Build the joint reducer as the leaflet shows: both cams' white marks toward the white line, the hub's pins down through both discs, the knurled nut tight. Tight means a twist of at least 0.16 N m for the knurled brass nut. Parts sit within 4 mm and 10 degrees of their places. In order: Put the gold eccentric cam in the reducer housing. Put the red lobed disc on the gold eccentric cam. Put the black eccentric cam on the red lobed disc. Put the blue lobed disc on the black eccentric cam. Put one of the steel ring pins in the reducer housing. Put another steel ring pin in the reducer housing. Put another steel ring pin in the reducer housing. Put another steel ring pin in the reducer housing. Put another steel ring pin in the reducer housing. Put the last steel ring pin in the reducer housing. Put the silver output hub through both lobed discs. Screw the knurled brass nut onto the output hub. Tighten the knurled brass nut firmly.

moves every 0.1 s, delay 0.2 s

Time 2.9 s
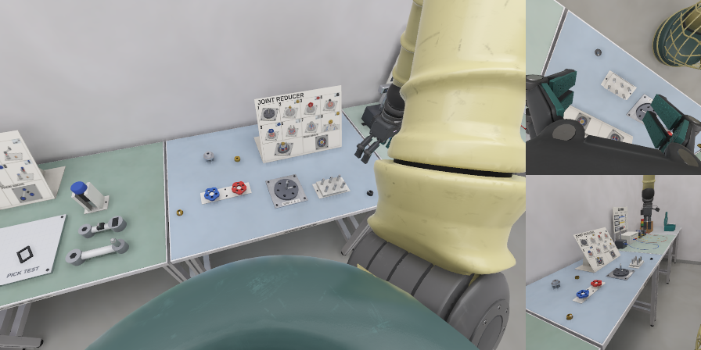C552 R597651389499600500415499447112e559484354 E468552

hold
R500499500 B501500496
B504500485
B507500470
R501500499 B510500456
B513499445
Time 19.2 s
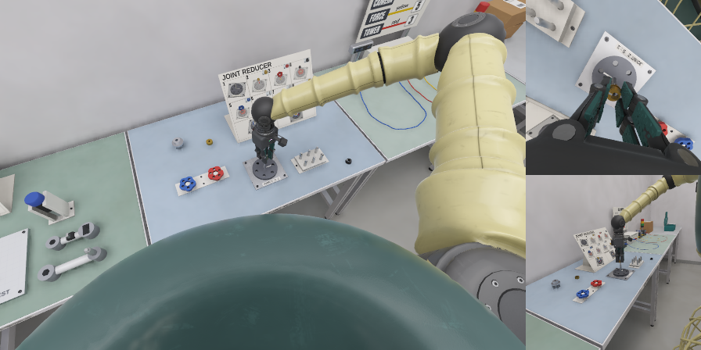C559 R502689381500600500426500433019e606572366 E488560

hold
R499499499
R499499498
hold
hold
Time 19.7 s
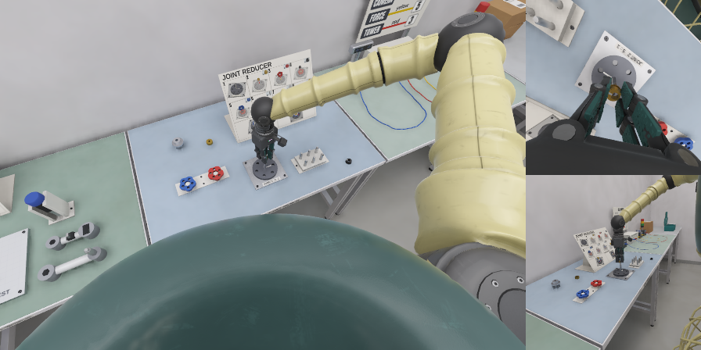C559 R502689381500600500426500433019e605572366 E488560

hold
R501500500500502500500
R503501498501506500500
R503503497501507501500
R502504498
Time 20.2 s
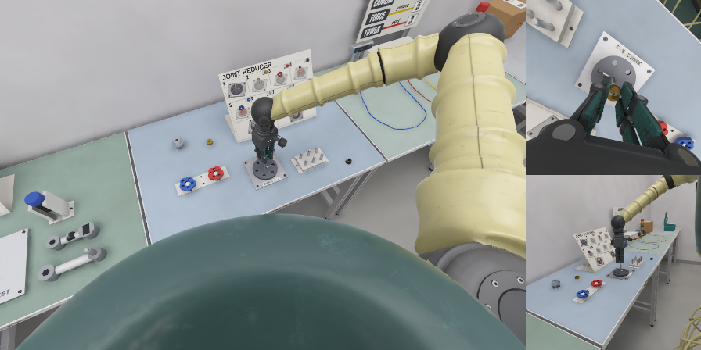C559 R502689380500600500424500435019e606572366 E488560

R500505500
R499506500
R499506500
R500505499e499506500
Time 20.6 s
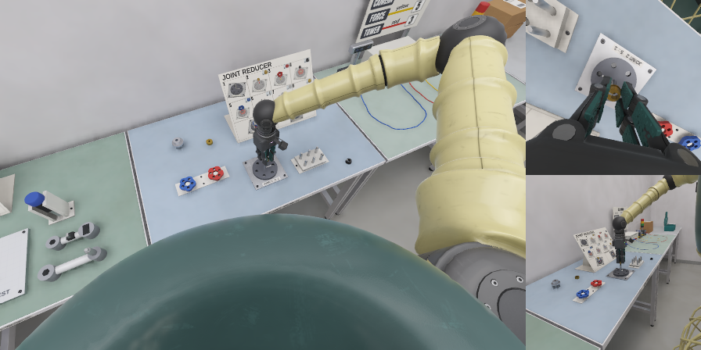C559 R503691380499600501421500439019e607573366 E488560

R500505499e499506500
R499504499e500504500
R498503500
R499502500
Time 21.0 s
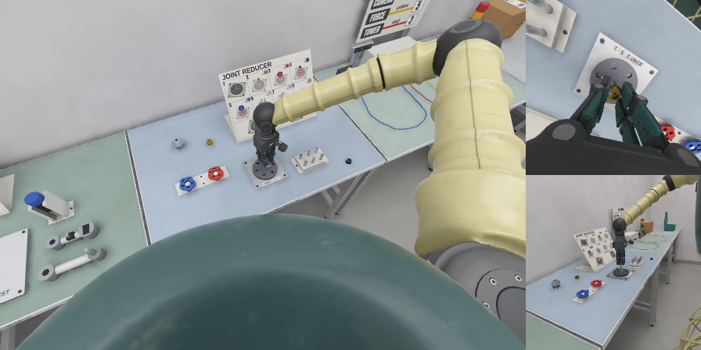C559 R503693380499600501421500438019e606575366 E488560

R499502499
R499502499
R499502499
R499503499500500500500
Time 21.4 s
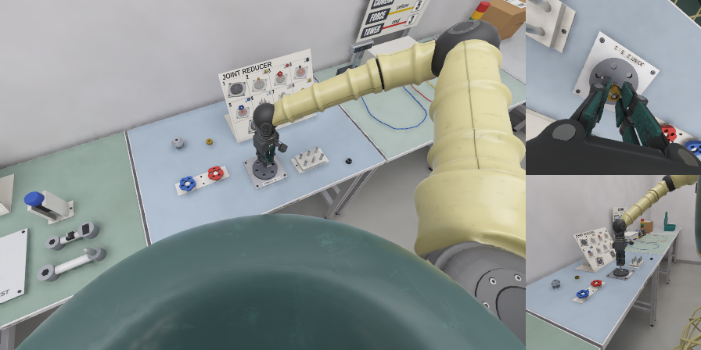C559 R503694380499600501421500438019e606575366 E488560

R499504499
R499507499
R499509499
R499511500
R499513500
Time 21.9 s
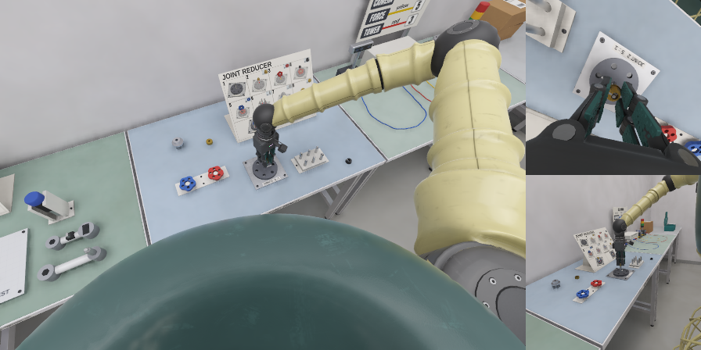C559 R503694380499600501421500438019e606575366 E488560

R499499500500500500500
hold
hold
R499498499
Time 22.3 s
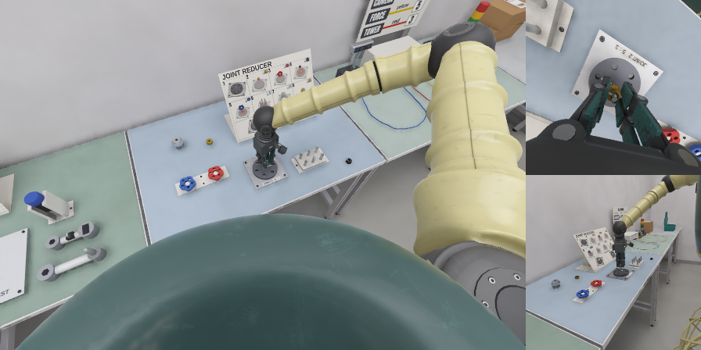C559 R503696380500600501421501438019e605576366 E488560

hold
hold
R499499500499500500500
R499498500497499498500
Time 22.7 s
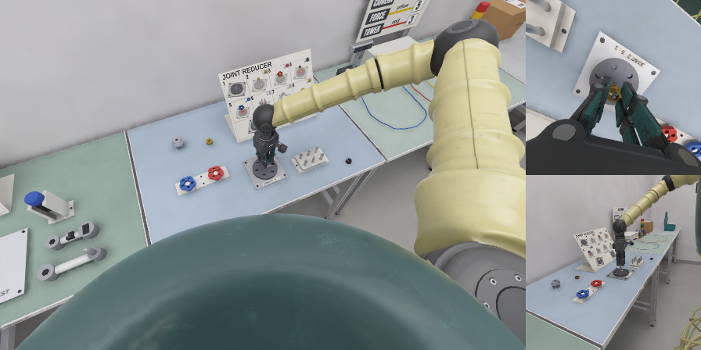C559 R503695380500600502421501438019e605575366 E488560

R498499500495499496500
hold
R499502500
R499503499
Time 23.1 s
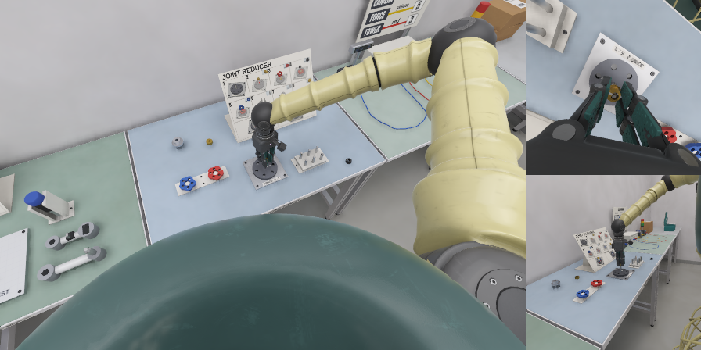C559 R503694380502600498422500438019e603575367 E488560

R499503499
R499503499
R499504499
R499505499
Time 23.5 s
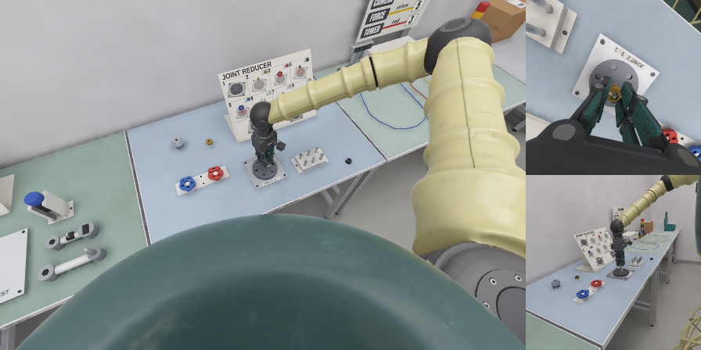C559 R503695380503600497422501438019e602575368 E488560

R499505499
R499506499
R499506499
R499506499
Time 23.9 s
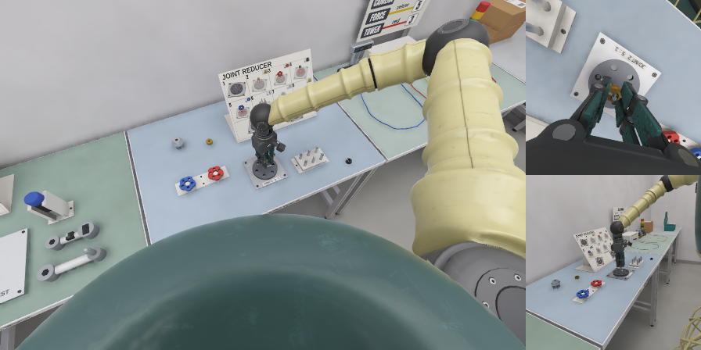C559 R503697380503600497422501438019e602576368 E488560

R499506499
R499506499
R499506499
R499506499
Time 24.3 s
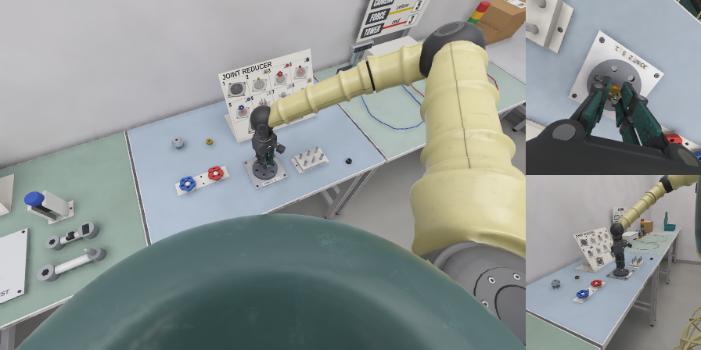C559 R503700380503600497422500438019e601577368 E488560

R499506499
R499506499
R499506499
R499506499
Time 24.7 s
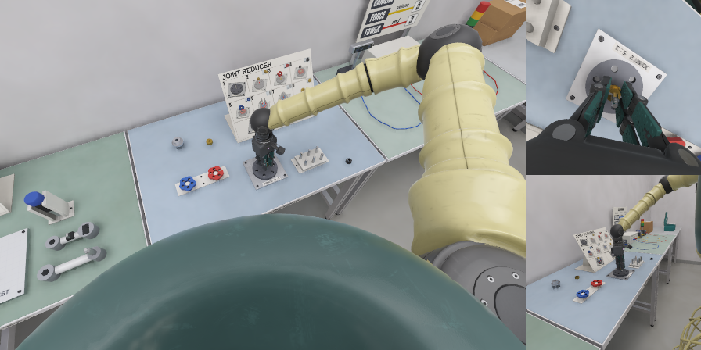C559 R503702380503600497422500438019e600579368 E488560

R499506499
R499506499e499506500
R499506499e500507499
hold
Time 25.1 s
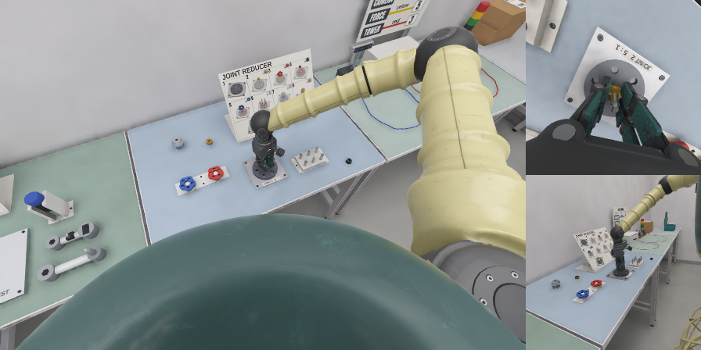C559 R503705380503600497422500438019e600580368 E488560

hold
hold
R499500499500500500540
R499500499500500500540
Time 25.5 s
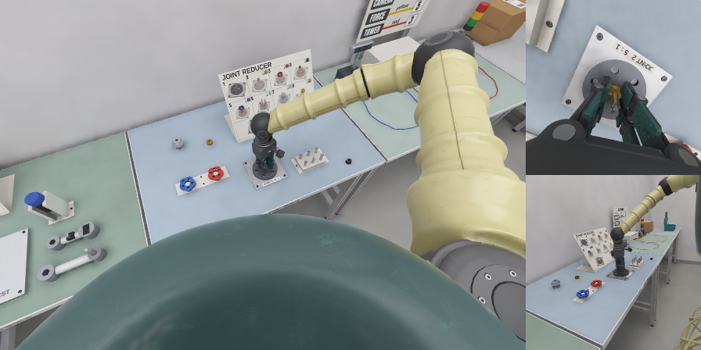C559 R503707380503600497422500438019e600582368 E488560

R499500499500500500540
R500500499500500500540
R500500500500500500520
R500500500
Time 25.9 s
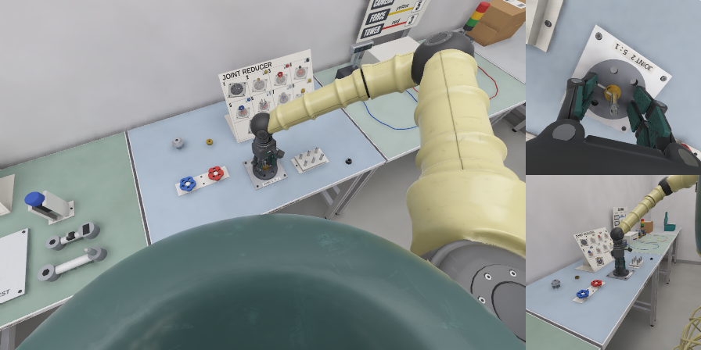C559 R503707380503600497422500438065e600582368 E488560

hold
R500492499
R500482500
R499473500
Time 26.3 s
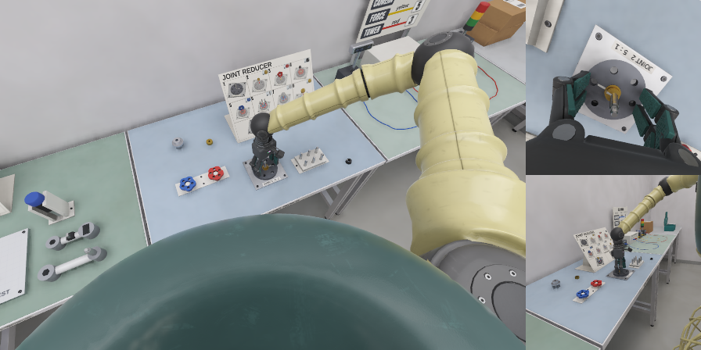C559 R503706380503600496422500438081e600582368 E488560

R499469500
R497471500501501501500
R493478499501502501500e503491499
R480486497500505500500e488498505
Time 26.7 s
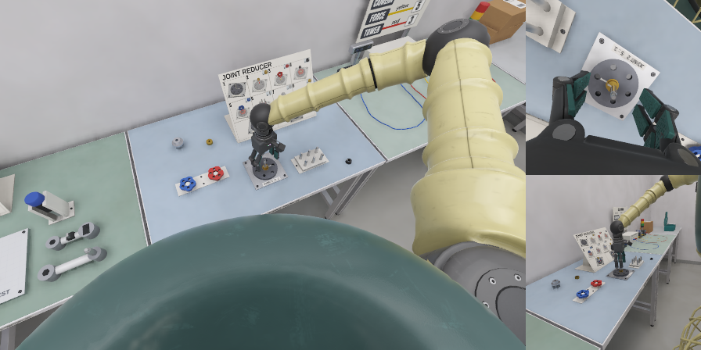C559 R502695380503600497422500438081e602576368 E488560

R465491495500510500500e473500511
R453495494501514500500
R448498492501517500500e458507513
R447500491501519500500e454511512
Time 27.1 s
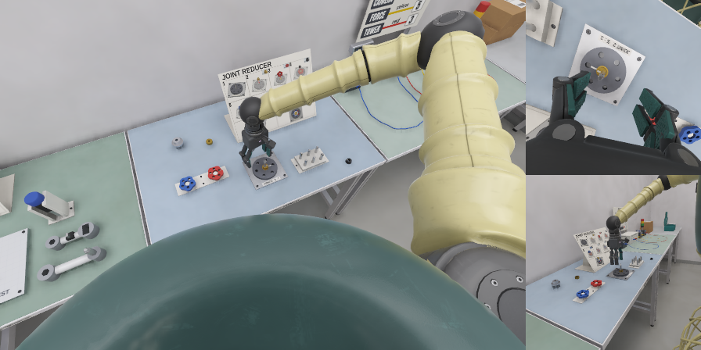C559 R492689379502600498415500447081e597573369 E488560

R447502492501519500500e456513510
R448505493502519501500
R448509492502518501500
R454513493501515501500
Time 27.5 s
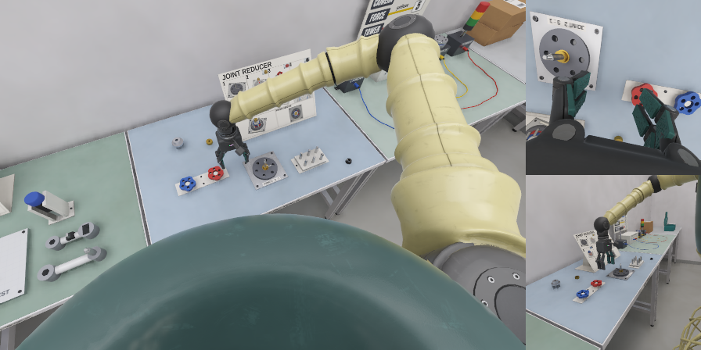C559 R469689375502600499404501472081e578577375 E488560

R463517494501511501500
R479520497501507501500
R493520499
R500515500
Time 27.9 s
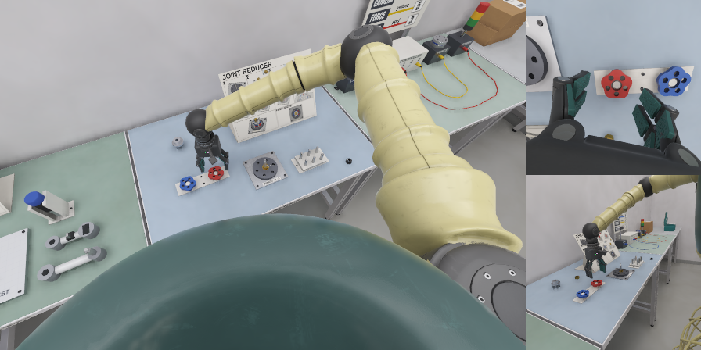C559 R451695372501600500400501492081e560583376 E488560

R501508500
R500503500
R500501500
hold
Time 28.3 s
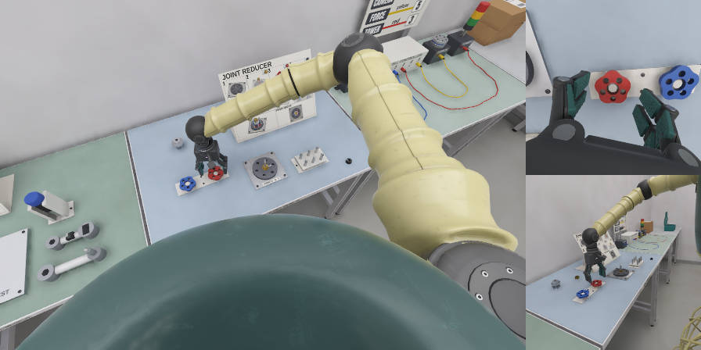C559 R450701372500600500400500494081e556587376 E488560

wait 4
R500501500
hold
hold
hold
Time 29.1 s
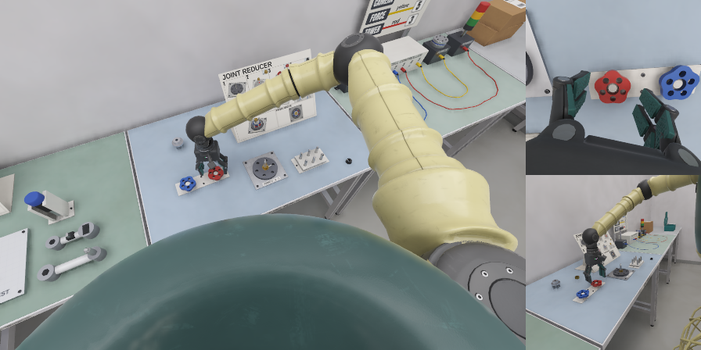C559 R451701373500600500400500494081e557587376 E488560

R501506500e502508499
R502513500e501511498
R502516500
R500514500
R500510500
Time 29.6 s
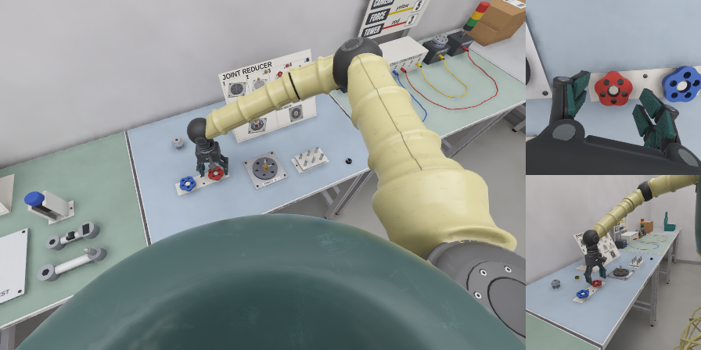C559 R451704373500600500400500494081e557590376 E488560

R500505500
hold
hold
hold
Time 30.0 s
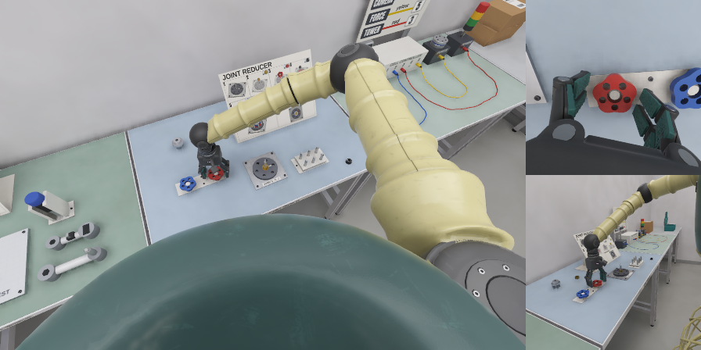C559 R451709373500600500400500494081e556592375 E488560

R499500499500500500472
hold
R500500500
hold
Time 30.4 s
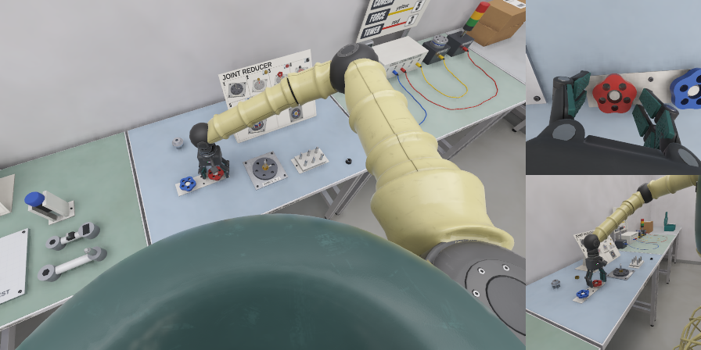C559 R451709373500600500400500494077e556592375 E488560

R501494500
R501483500500501500500
R509472501500502500500
R522464503500504500500
